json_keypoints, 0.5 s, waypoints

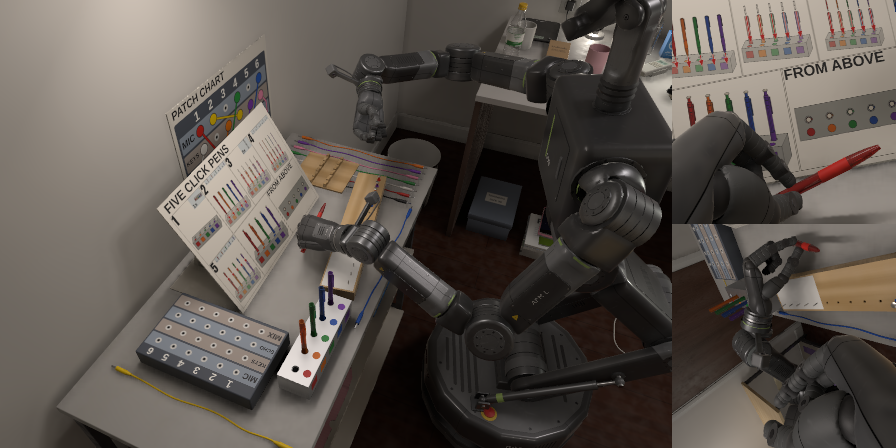R 488 -61 1047, -37 87 32, 22 41 -88, 4, tips 15 33 124, 16 61 125, 6 43 75, -10 40 66, -21 39 60. L 615 80 830, 25 -53 -81, -94 6 -33, 0, tips 15 -37 125, 16 -56 126, 6 -44 67, -10 -42 59, -22 -41 53. Base. Camera 441 916 1695, 10 -71 -70, -99 -14 0
{"right": {"points": [532.4, -166.0, 1008.9, 485.7, -66.1, 1057.7, 491.0, -56.2, 1036.4], "thumb": [14.8, 32.8, 124.3], "index": [15.9, 60.5, 125.2], "middle": [6.4, 43.2, 74.6], "ring": [-10.1, 39.9, 65.9], "little": [-21.0, 38.7, 59.7]}, "left": {"points": [585.1, 143.7, 927.5, 605.8, 80.7, 826.9, 624.6, 79.5, 833.5], "thumb": [14.6, -37.3, 124.8], "index": [16.0, -56.2, 125.9], "middle": [6.4, -43.8, 66.7], "ring": [-10.4, -41.8, 58.8], "little": [-21.8, -41.0, 53.3]}, "base": [0.0, 0.0, 0.000]}

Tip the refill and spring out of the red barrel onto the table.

{"right": {"points": [532.3, -166.1, 1008.9, 485.6, -66.2, 1057.8, 490.9, -56.2, 1036.4], "thumb": [15.0, 33.0, 124.4], "index": [15.9, 60.6, 125.2], "middle": [6.4, 43.1, 74.6], "ring": [-10.2, 39.9, 65.7], "little": [-21.2, 39.5, 58.9]}, "left": {"points": [572.7, 114.3, 969.6, 604.7, 80.1, 858.7, 623.0, 78.1, 866.4], "thumb": [15.4, -44.3, 122.9], "index": [17.1, -49.2, 123.8], "middle": [6.4, -43.7, 67.0], "ring": [-10.1, -41.6, 59.0], "little": [-21.4, -41.0, 53.2]}}
